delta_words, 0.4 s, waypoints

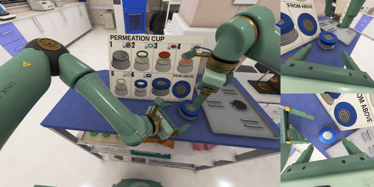R 221 279 246, -1 100 0, 51 1 86, 94. L 147 356 206, 81 37 45, 48 -1 -88, 98. Base. Camera 1308, 0 74 67, 100 0 0

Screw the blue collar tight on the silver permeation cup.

R up 15 away 1 tipaway 0 L left 13 up 9 near 7 tipleft 1 B500500500
